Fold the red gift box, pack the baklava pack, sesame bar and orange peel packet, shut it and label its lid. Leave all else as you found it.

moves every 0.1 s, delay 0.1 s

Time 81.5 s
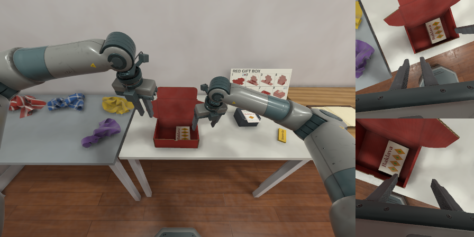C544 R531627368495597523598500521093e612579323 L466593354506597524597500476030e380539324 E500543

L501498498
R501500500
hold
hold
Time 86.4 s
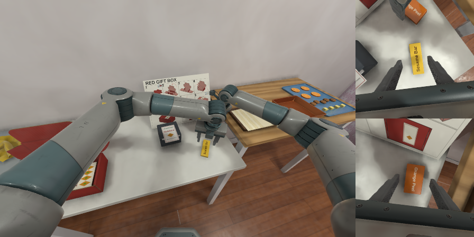C544 R551652396490597521591500542085e614586318 L537646356506597523596501472070e447569341 E500543

L499514500
L499503500
hold
hold
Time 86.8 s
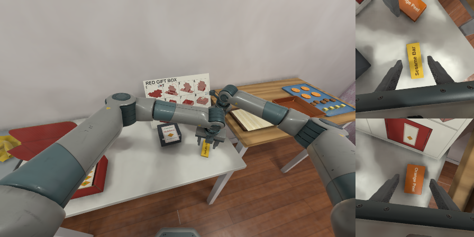C544 R551651396490597521591500543085e615586318 L538652356507597523596500472070e449574340 E500543

hold
hold
R498499499 L498498500
R497499499 L497499500
hold
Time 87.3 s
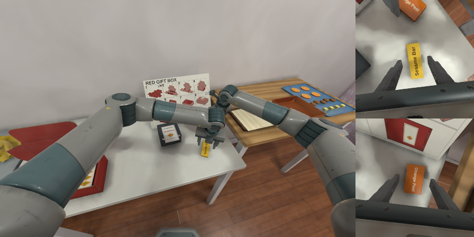C544 R551652396490597521591500542085e615586318 L537652356507597523596500472070e449574340 E500543

L498499499
hold
hold
R499505499 L500504499
R499511499 L500510499
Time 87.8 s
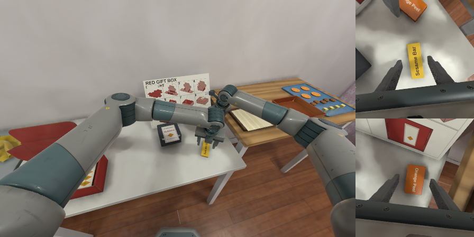C544 R550652396490597521591500542085e614586319 L537652356507597523596500472070e448574340 E500543

R500517498 L501515499
R500516499 L501515499
R500511499 L501510499
R499504499501500500474 L500504499500501500474
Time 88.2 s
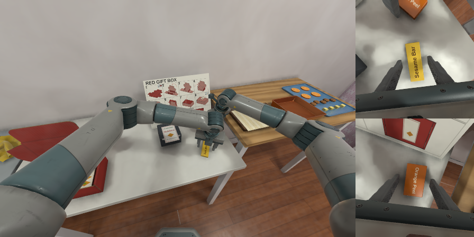C544 R550657396490597521591500543085e614588318 L538657356507597523596500472070e449577339 E500543

hold
hold
hold
R499499499500500500493 L499499499500500500492
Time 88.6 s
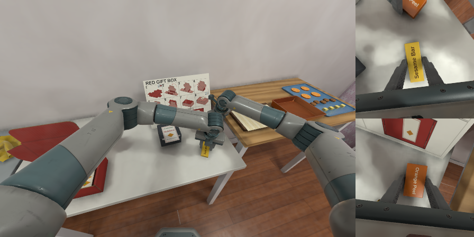C544 R550658396490597522591500542059e614589318 L538658356507597523596500471044e449578339 E500543

hold
R499499499500500500496
hold
L499499499500500500496
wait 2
R499479499 L499471499
R500458500 L499447499
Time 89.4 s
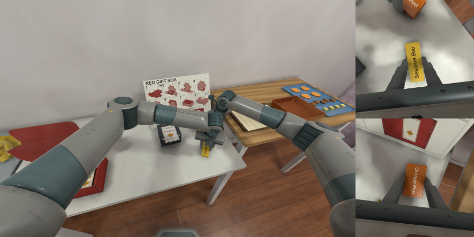C544 R550658396490597522591500542054e614589318 L538658356507597523596500471039e450578339 E500543

R502442501 L499448499
R505440501 L499472498
R509441502
R511445504
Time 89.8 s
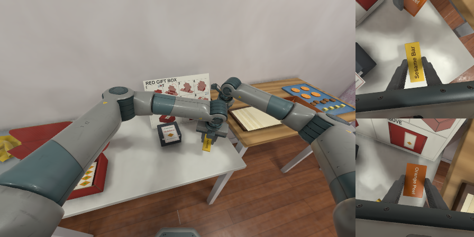C544 R552639397490597522591500543054e616581319 L538643356507597523596500471039e449569341 E500543

R508462503
R503481501
hold
hold
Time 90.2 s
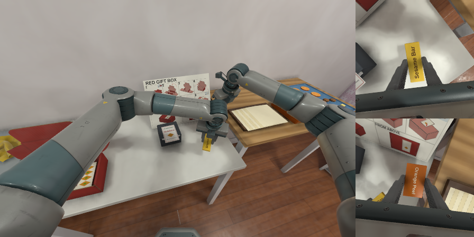C544 R555627398490597522590500543054e618573320 L538644356507597523596500471039e449569341 E500543

hold
B498502501
B494507504
R498498498 B487515508
B479524513
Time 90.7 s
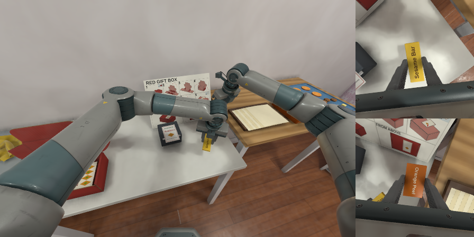C544 R554628397489597522591500543054e616573319 L537644356506597523596501471039e448569340 E500543

L496497497501500499500 B472532517
B467538521
B462543524
B459546526
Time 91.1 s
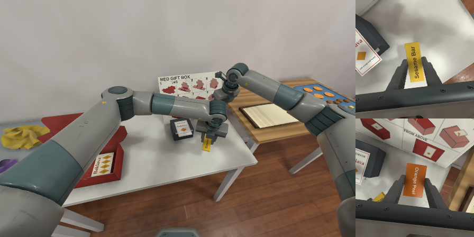C544 R554627397490597522590500543054e617573320 L537643356507597523596500471039e448568341 E500543

B456549528
B455550529
B455550529
B457549528
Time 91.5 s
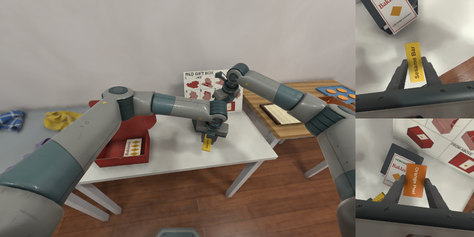C544 R554627397490597522590500543054e617573320 L538644356507597523596500471039e448569341 E500543

B459546526
B462542524
B467537521
B473531518
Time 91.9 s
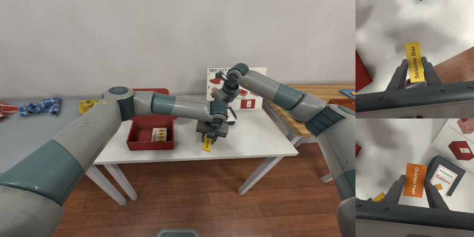C544 R555627398490597522591500542054e618573320 L538644356507597523596500471039e450569341 E500543

B479524514
B486516509
B493508504
hold
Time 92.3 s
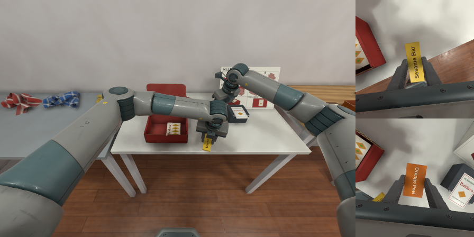C544 R555627398490597522591499542054e618574321 L538643357507597523596500471039e450569342 E500543

hold
hold
hold
hold
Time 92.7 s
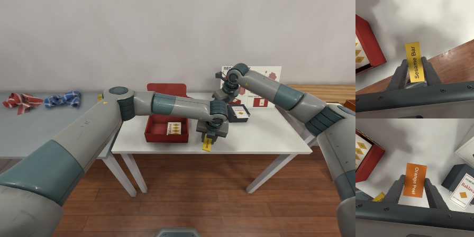C544 R554628398490597522591500542054e617573320 L538644356507597523596500471039e448569341 E500543

hold
hold
hold
hold
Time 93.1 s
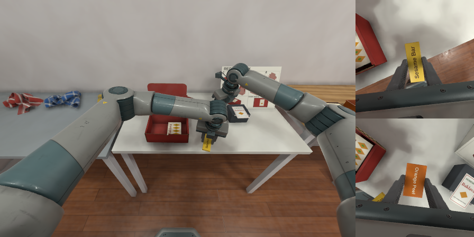C544 R554627398490597522591500543054e618573320 L538644356507597523596500471039e449569341 E500543

hold
hold
L482482509500497500500
L464466520500495500500
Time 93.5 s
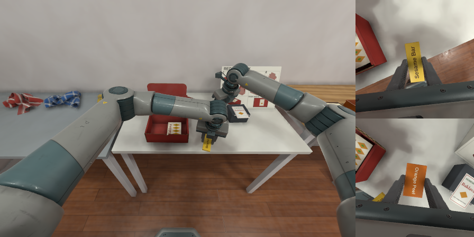C544 R554627398490597522591500543054e617573320 L538643356507597523596500471039e449569341 E500543

L449456529500493500500
L443460530500493499500
L439470531500492500500
L436480531500492500500
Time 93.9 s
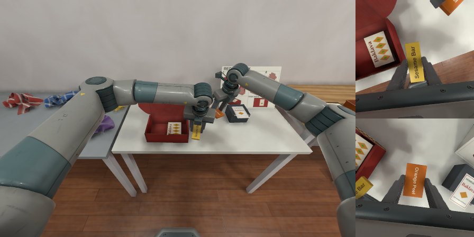C544 R554627398490597522590500543054e618573320 L521630367506597524598500479039e435561342 E500543

L433490531500492501500
L431497529500493500500
L430501527500493500500
L429502526500494500500
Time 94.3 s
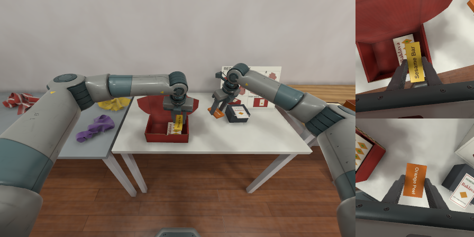C544 R555627398490597522591500543054e618573320 L497627378503597524599500488039e415557340 E500543

L429503524500494501500
L433504522500494501500
L453503515
L476501507
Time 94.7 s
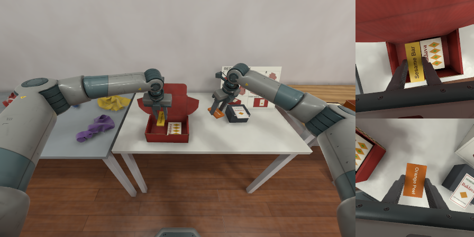C544 R555627398490597522591500543054e618573320 L473628387501597524600500495039e397558335 E500543

L494499501501499501500
hold
hold
L501513498
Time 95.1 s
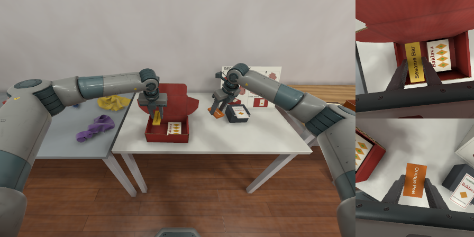C544 R555627398490597522591500543054e618573320 L470628388500597525600501497039e393558333 E500543

L501530498
L501546498
L501551499
L500549499
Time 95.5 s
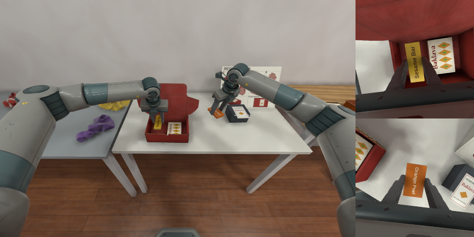C544 R555627398490597522591500543054e618573320 L470640388500597524600501497039e394563333 E500543

L500544499
L500533499
L499524499
L499513499
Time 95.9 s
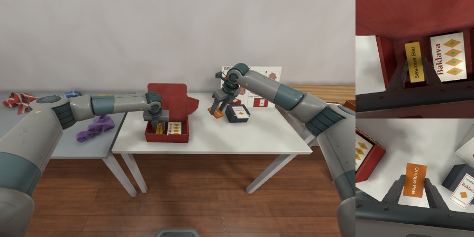C544 R555627398490597522591500543054e618573320 L470655388500597524600501497039e396572333 E500543

L500505498500500499500
L500500499
hold
hold
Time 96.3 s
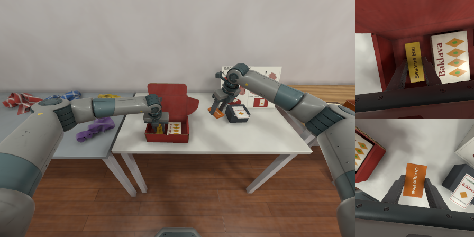C544 R555627398490597522591500543054e618573320 L470657388501597524600500497039e396574332 E500543

L500499499500500500510
L500499499500500500509
hold
hold
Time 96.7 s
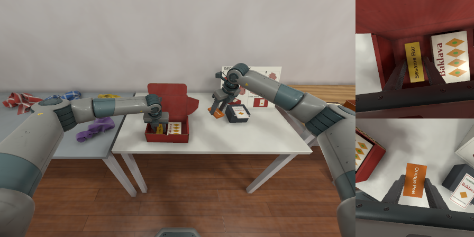C544 R555627398490597522591500543054e618573320 L470657388501597524600500497048e396574332 E500543

L499488498
L499468497
R489499490501503501500 L499449497
R471499473502508502500 L500441495
R452499461502513502500 L496439495
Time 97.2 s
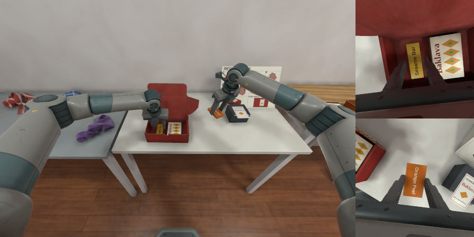C544 R554627397490597522591500542054e618574320 L470649387501597524600500497048e394570332 E500543

R439499459501515502500 L487439495
R432499468499516500500 L472443495
R428499479498517499500 L456449494
R426499490498516498500 L445454493
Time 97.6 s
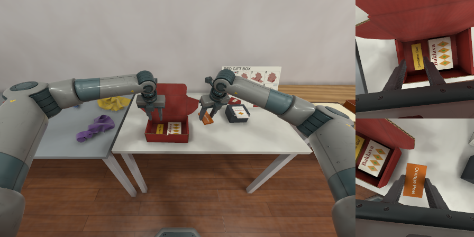C544 R534628385492596526597501525054e611577324 L466627386501597525600500497048e389558331 E500543

R425500499499515498500 L440455493
R426501506499514499500 L450464494500500500482
R427501511500513500500e421503519 L472478496
R441501511500510501500 L490492498
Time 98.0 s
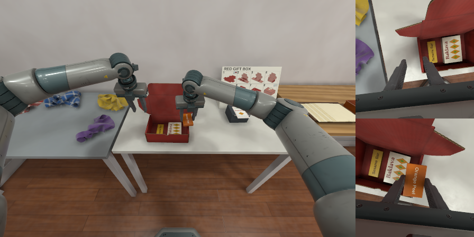C544 R509628384499597524600499506054e586576335 L447612384502597525600499497032e375550322 E500543

R466501507501506501500
hold
hold
hold
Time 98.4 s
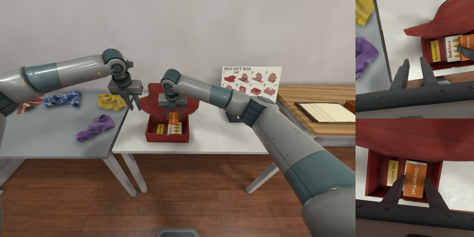C544 R493629387502597524600499497054e570577338 L445610384501597524600499496030e373549320 E500543

hold
hold
hold
hold
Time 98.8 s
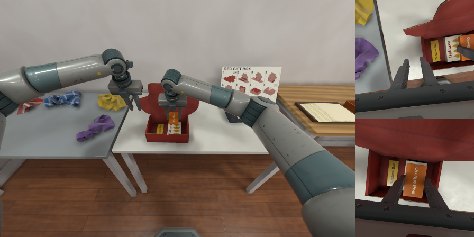C544 R493629387501597524600500497054e570577338 L444610384501597525600500497030e373549321 E500543

hold
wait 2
R502499499 L503499498
R503499499
hold
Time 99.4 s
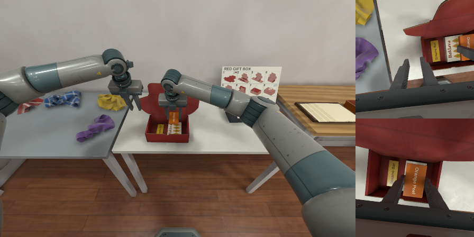C544 R493629387501597524600500497054e570577338 L445610384501597525600500497030e373549321 E500543

L502498499
hold
hold
R501516499
R501533499 L501499499
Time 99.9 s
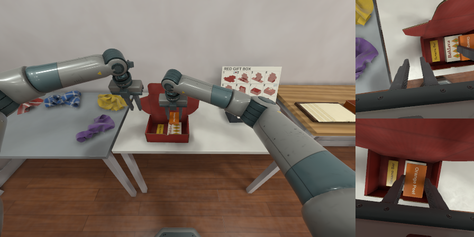C544 R494629387501597524600500497054e570577338 L445610384501597525600500497030e373549321 E500543

R501548498
R501549498
R501541499
R501529499
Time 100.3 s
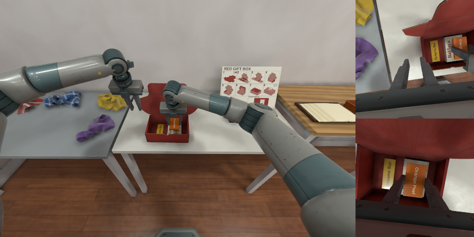C544 R494643387501597524600500497054e570584336 L445610384501597525600500497030e373549321 E500543

R501515499
hold
hold
hold
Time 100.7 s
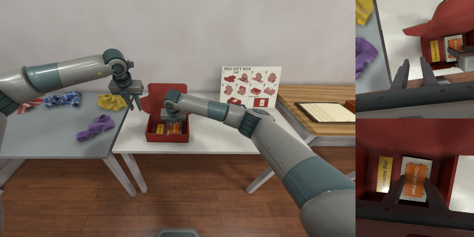C544 R494651387501597524600500497054e570588335 L445610384501597525600500497030e373549321 E500543

R500499499500500500510 L501493503494491495505
R500495499500500500509 L501487507489482490500
R500476497e499493502 L501482511485476486500
R502454496500501500500 L501482511484474485500
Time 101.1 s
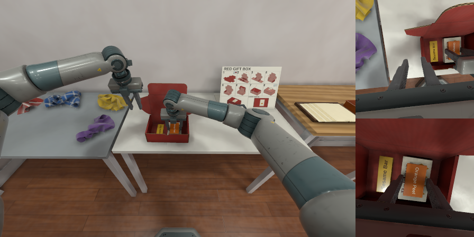C544 R494651387501597524600500497064e570588335 L445608385504598519600495506035e374549322 E500543

R506437495499505501500 L500482511484474485500
R512433495498511502500 L500482510484474485500
R521440497497520504500e512467506 L499482510485474485500
R530450498496528505500e519465504 L499482511485474485500
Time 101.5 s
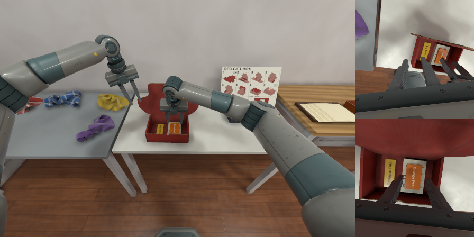C544 R495632386501597523600501491063e572579337 L445602390519598502590481539035e377549324 E500543

R536458499495533506500e525462502 L499482511485474485500
R536462499494535506500e527458500 L501482511484474485500
R535464498494535507500e527461498 L502482510484474485500
R533465497494536507477e525468496 L505482510484474485500
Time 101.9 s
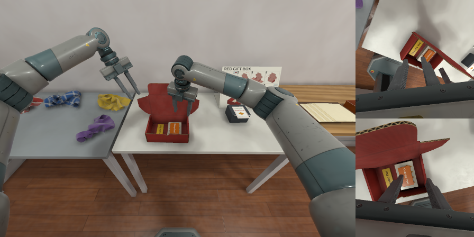C544 R506616385502598518589506455063e580566338 L444596394538592493568477570035e379550325 E500543

R531467497494535507500e523475495 L508482511485474485500
R529469498494535507500e521476495 L511482511485474485500e504506503
R528473504493535507500e518476494 L513483511485474485500e501507501
R527475512493535507500 L516483512485475485500
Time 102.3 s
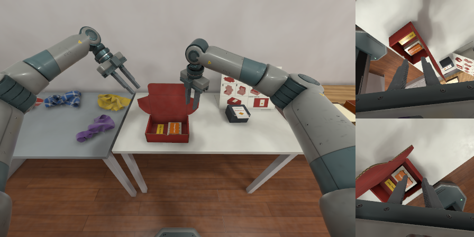C544 R517604385499599510561508421040e590555336 L446590398557581491538484591035e380552325 E500543

R525480522493535507500 L522491516486477486500
R523485532493535507500 L526498520488481489500
R516493541494531506500 L521502516493488493500
R509500544495526505500
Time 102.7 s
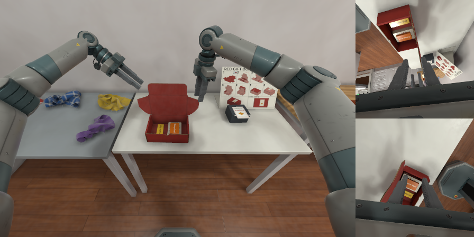C544 R526597392493600503521504402040e593550335 L453586404572569496508497600035e381555326 E500543

R502502531498517503500
R499501514500508501500
hold
hold
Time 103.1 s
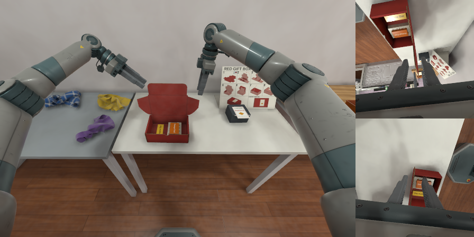C544 R528597403489599500496499400040e586549336 L456587406574567497503500600035e382556326 E500543

hold
hold
hold
hold
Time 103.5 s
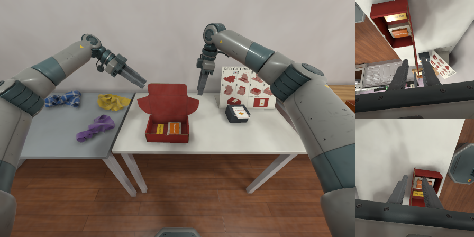C544 R528597404489599500496500400040e586549337 L455587406574567498504500600035e381556327 E500543

R500499498 L500499498
hold
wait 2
L510507499
L519515498
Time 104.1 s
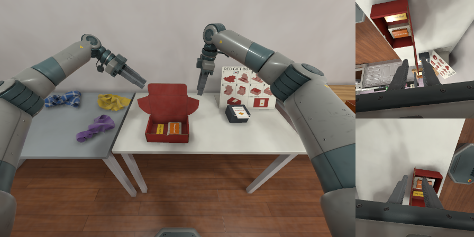C544 R528597404489599501496500400040e586549337 L455587406574567498504500600035e381556327 E500543

L527522497
L526521498
L518515498
L509506498500500500465
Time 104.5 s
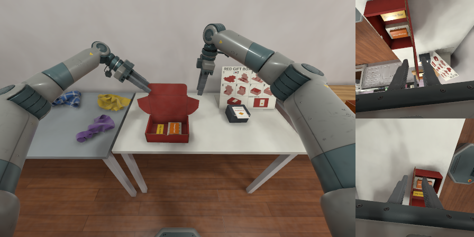C544 R528597404489599500496500400040e586549337 L464595406574567497504500600035e384560328 E500543

hold
hold
hold
L500499498502500500500
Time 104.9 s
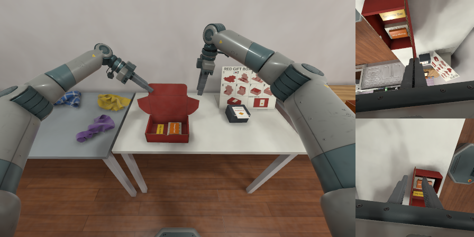C544 R528597404489599501496500400040e586549337 L465596406574567498504500600002e384561328 E500543

L500500493512500499500
L500501488524500499500
L499502484534500499500
L499504483541500499500e449521456
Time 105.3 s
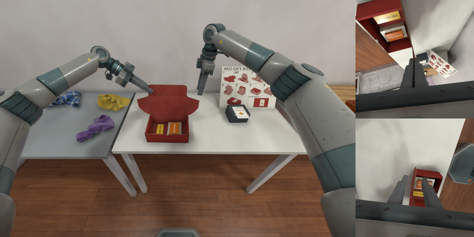C544 R528597404489599500496500400040e586549337 L465596404574566510503482598002e377562324 E500543

L499506485547501499500e452523453
L500508486550501499500
L500510487551501499500
L501511489550501499500
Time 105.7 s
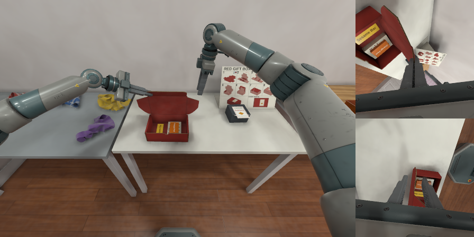C544 R528597404489599501496500400040e586549337 L464597399575549544502431573002e359569307 E500543

L502511490550501499500
L503512493550501499500
L503510493543501499500
L504503496515501500500
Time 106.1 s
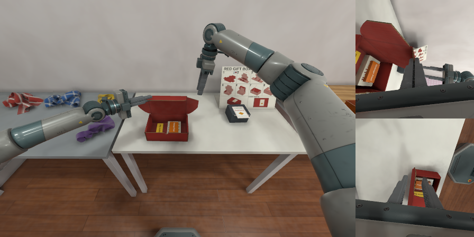C544 R528597404489599501496500400040e586549337 L464601397576513563500402519002e353584294 E500543

L504496499484501501500
L504491504463500502500
L503490505457500502500e506452528
L502491507456500501500e514462531
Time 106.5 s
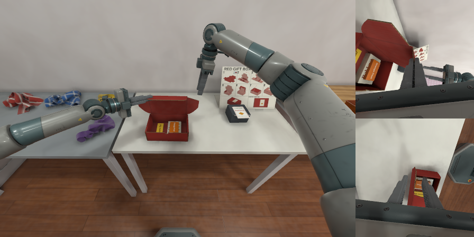C544 R528597404489599501496500400040e586549337 L464600398576525560501407537002e353581296 E500543

R501500500 L502492507459500501528e519470532
L502495504473500501500e516481524
Le509494512
hold
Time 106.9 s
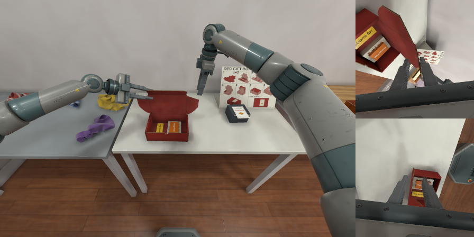C544 R528597404489599500496500400040e585549337 L465598400576549543503432573030e358569305 E500543

L497495496
L484487490500499501500
L471482486497498504510
L465484492489495512500
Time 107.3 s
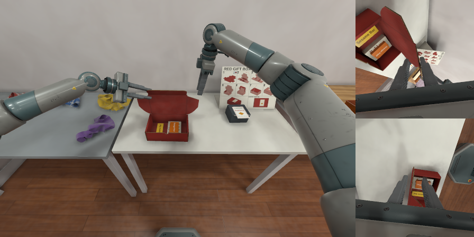C544 R528597404489599501496500400040e586549337 L461596398575550543503433574030e357568305 E500543

L467492500480492521500
L472498510474489528500
L474502514472488531500
L474503515472487531500e555451549
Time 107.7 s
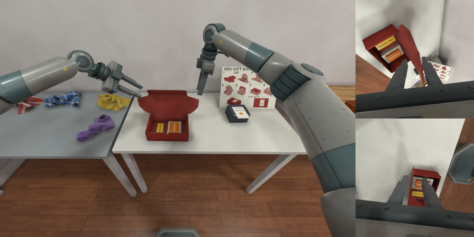C544 R528597404489599501496500400040e586549337 L450594399556576534509453588040e358556308 E500543

L476503513473487531500
L485506511476488528500
L495508509480491524500
L501507506487494516500
